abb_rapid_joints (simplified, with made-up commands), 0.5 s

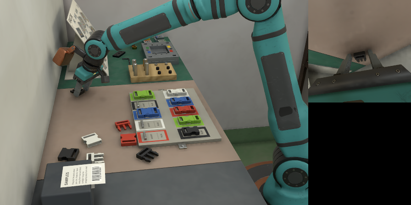R joints 29 14 101 -9 39 18, 755 -412 16, 34 -30 -89, 66 75 0, 49. Camera 756 857 614, -20 -86 -47, -97 23 -1
MoveAbsJ [29.2,13.9,100.7,-8.7,38.8,17.6], v10, fine, tool0;
g_MoveTo 49.3;

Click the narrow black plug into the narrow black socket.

MoveAbsJ [29.2,13.8,100.3,-8.7,39.4,17.6], v10, fine, tool0;
g_MoveTo 19.3;
